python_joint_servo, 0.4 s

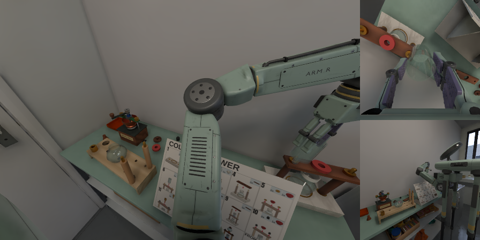R joints -26 119 71 89 -120 -108 -111, 646 -207 1081, -1 1 -100, -61 79 1, 52. Torso joints 600. Base. Camera 235 39 1347, 73 36 -58, 44 -90 0
arm.servo_j([-0.455, 2.076, 1.233, 1.559, -2.101, -1.879, -1.932])
arm.gripper.move(0.052)
torso.move(0.600)
base.move(0.000, 0.000, 0.000)

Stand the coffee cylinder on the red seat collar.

arm.servo_j([-0.165, 2.075, 1.377, 1.263, -2.014, -1.882, -1.876])
arm.gripper.move(0.040)
